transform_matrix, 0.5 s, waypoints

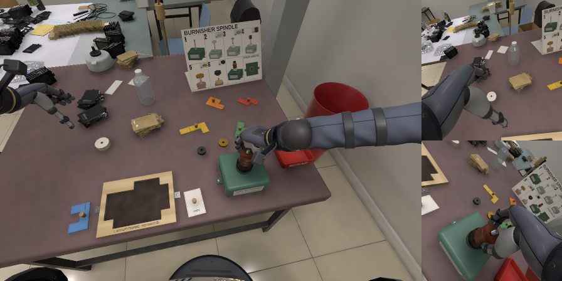R 474 -109 170, 0 0 -100, 78 63 0, 42, tips 16 20 124, 23 77 125, 6 76 125, -10 40 62, -21 40 56. L 520 420 308, 18 -38 -91, -90 -43 0, 96, tips 15 12 123, 21 -106 124, 4 -106 125, -13 -107 122, -28 -104 102. Base. Head 2 53. Camera 124 2 712, 60 2 -80, 3 -100 0
right matrix: -0.628 0.778 -0.004 0.474 0.778 0.628 -0.002 -0.109 0.001 -0.004 -1.000 0.170; gripper: 0.042; thumb: 0.016 0.020 0.124; index: 0.023 0.077 0.125; middle: 0.006 0.076 0.125; ring: -0.010 0.040 0.062; little: -0.021 0.040 0.056
left matrix: 0.392 -0.902 0.180 0.520 -0.816 -0.431 -0.384 0.420 0.425 0.003 -0.905 0.308; gripper: 0.096; thumb: 0.015 0.012 0.123; index: 0.021 -0.106 0.124; middle: 0.004 -0.106 0.125; ring: -0.013 -0.107 0.122; little: -0.028 -0.104 0.102
base: 0.000 0.000 0.000
head: 0.027 0.931

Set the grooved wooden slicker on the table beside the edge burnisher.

right matrix: -0.628 0.778 -0.002 0.475 0.778 0.628 -0.003 -0.104 -0.001 -0.004 -1.000 0.248; gripper: 0.027; thumb: 0.016 0.036 0.121; index: 0.023 0.066 0.124; middle: 0.006 0.066 0.123; ring: -0.009 0.040 0.058; little: -0.021 0.040 0.053
head: 0.026 0.929
